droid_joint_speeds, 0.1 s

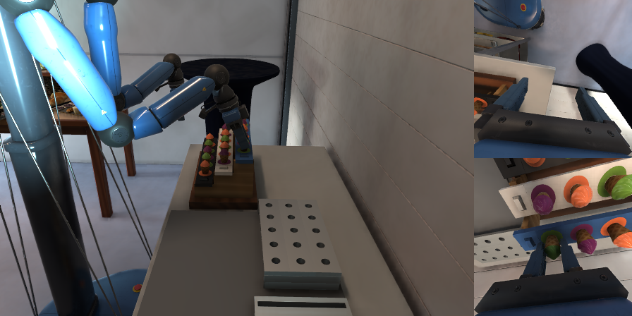R joints -30 17 100 -11 -97 27, 549 5 204, 39 0 -92, 0 100 0, 31. L joints 53 -9 124 7 -109 -51, 283 442 148, 15 1 -99, 0 100 1, 94. Torso joints 831. Base. Camera 531 -1005 638, 0 90 -44, 100 1 1

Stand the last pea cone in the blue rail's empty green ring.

[0.00, 0.00, 0.00, 0.00, 0.00, 0.00, 0.55, 0.00, 0.00, 0.00, 0.00, 0.00, 0.00, 0.00, 0.000, 0.000, 0.000, 0.00]
